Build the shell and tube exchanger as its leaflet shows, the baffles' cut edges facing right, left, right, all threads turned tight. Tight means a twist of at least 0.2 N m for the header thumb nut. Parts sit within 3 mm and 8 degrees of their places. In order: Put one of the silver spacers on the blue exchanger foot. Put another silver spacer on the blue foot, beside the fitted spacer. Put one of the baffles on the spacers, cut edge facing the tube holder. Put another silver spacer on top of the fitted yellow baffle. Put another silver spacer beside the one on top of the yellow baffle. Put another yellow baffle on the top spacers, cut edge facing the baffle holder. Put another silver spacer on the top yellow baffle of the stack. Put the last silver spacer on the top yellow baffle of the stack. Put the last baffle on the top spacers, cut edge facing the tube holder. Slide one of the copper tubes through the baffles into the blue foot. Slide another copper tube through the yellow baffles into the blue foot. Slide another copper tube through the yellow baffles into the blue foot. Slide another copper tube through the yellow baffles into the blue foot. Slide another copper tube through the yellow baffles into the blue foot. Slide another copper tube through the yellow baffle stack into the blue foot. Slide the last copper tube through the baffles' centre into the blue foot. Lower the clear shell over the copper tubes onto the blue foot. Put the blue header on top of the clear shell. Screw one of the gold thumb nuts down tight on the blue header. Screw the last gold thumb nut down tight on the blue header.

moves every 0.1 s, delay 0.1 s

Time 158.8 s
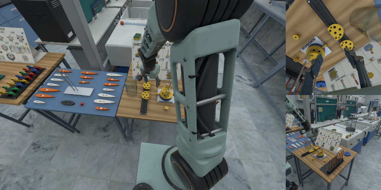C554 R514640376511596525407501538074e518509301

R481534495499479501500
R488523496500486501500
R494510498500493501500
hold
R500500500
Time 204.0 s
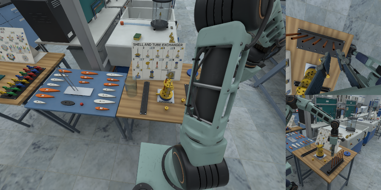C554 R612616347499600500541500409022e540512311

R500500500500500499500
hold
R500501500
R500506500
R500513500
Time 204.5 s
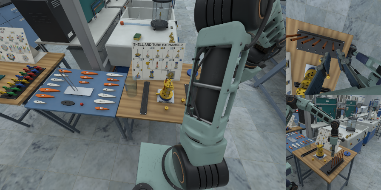C554 R612617347500600500541500409022e540513311

R500520500
R500524500
R500521500
R500516500
R500508500
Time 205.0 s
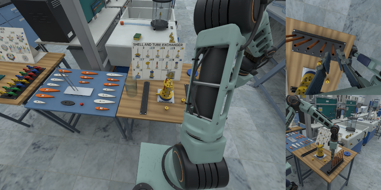C554 R612627347500600499541499409022e541516315

hold
hold
R500500500500500500478
hold
hold
hold
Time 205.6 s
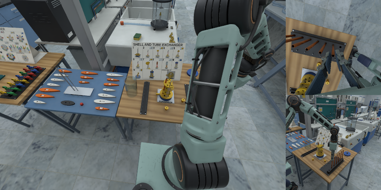C554 R612629347500600500541500409010e542516316

hold
hold
hold
hold
R500491501
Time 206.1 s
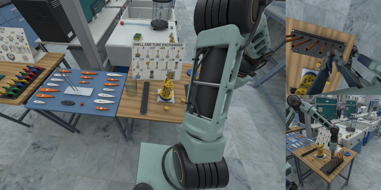C554 R612629347500600500541500409009e542516316

R500480501e494494494
R499467500e491490488
R496458501e491487483
R487454507e487486480
R476454513e482487479
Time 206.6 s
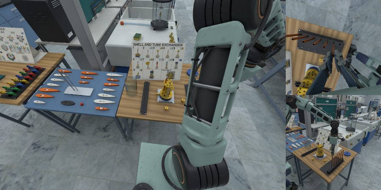C554 R610610348500600500541500409009e537510308

R465461519e479489481
R457469522e478492484
R454473525e478495486
R453475525e481497489
R453475525e483498491
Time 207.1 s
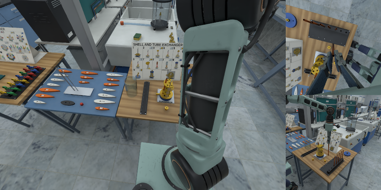C554 R587592360501600500541499409009e526506298

R453475525e484499493
R453475525e485501496
R453475525e485503499
R453475525e486505502
R454476524e488507505
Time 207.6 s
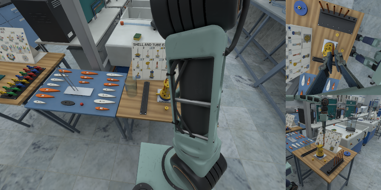C554 R561578373501600500541499409009e517507297

R457479522e489508507
R464484520e491507508
R476497514e493505506
R488509507e495503503
R496509502e497502500
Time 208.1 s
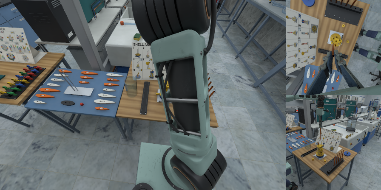C554 R545572382501600499541499409009e513510300

hold
hold
R500500500
R500502500
R500510500
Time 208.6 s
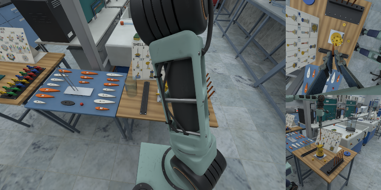C554 R544574382500600500541500409009e512511300

R501519500499500500500
R501530500
R500537500
R500534500
R500529500
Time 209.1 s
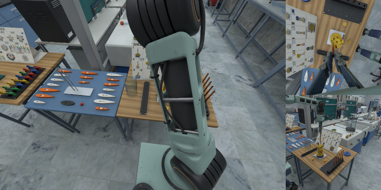C554 R544590382500600499541499409009e510513302

R500531500e493507506
R500538500e492509509
R500544500e493510511
R501544500e494511512
R500537500e495510510
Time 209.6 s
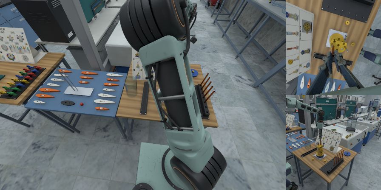C554 R544612382500600499541499409009e506518307

R500529500e496509508
R500522500
R500516500
R500508500
hold
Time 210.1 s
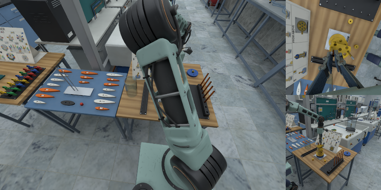C554 R544623382500600499541499409009e505521311

hold
R500500500500500500510
hold
hold
hold
R500498500
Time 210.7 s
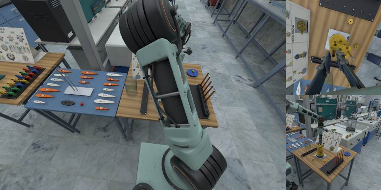C554 R544623382500600499541499409019e505521311

R500492500
R501483500
R503471498
R508462496500500500503
R522463492
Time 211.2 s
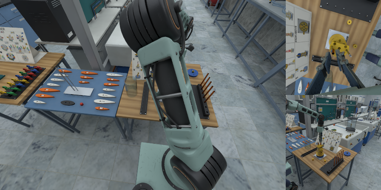C554 R545613382500600499541499409019e507516306

R536471487e515489494
R546487483e517492499
R549503481e519495503
R552511481e521498507
R552512481e521500508
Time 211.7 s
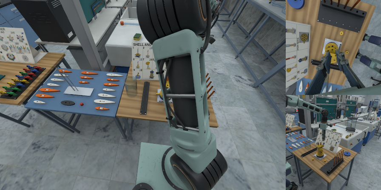C554 R567605374500600499541499409022e518513307

R552513480e522502510
R552513480e523503511
R552513481501500499500e524504511
R550513481e525506511
R546512482e525507511
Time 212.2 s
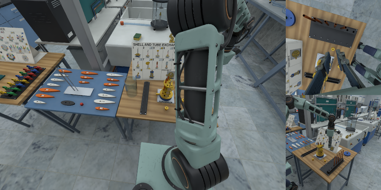C554 R596612363500600500541500409022e532515313

R540510485e523506510
R530507489e518505507
R519504493e511504504
R509502496
hold
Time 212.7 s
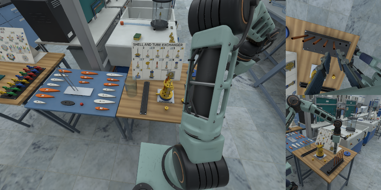C554 R613616357500600500541500409022e540517317

hold
hold
R500506500
R500514501
R500521501
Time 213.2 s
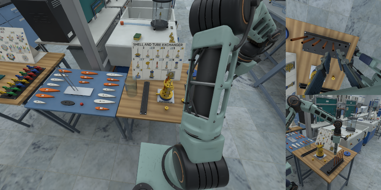C554 R613618357500600500541500409022e541518318

R500523500
R500521500
R500516499
R500508500
R500502500
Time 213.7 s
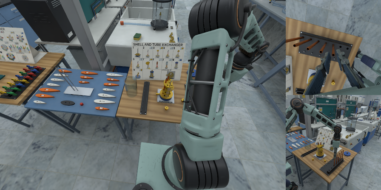C554 R613628356500600500541500409022e542521321

hold
R500500500500500500478
hold
hold
hold
hold
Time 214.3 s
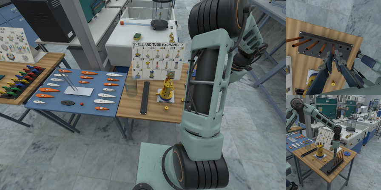C554 R613629357500600500541500409010e542521321

hold
hold
hold
R500491500
R500481500
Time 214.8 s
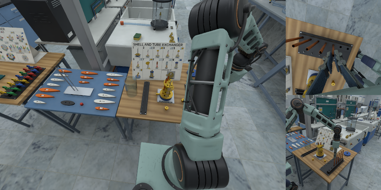C554 R613628357500600500541500409009e542521320

R499469500e494491491
R495461501e491488488
R480460505e483485482
R465464508e476484479
R456467509e473484477
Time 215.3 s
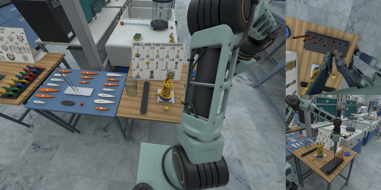C554 R607610358501600500541500409009e534513312

R453469510e474486477
R452471511e477489477
R452472511e480490478
R452472510e482492479
R452471510e484493480
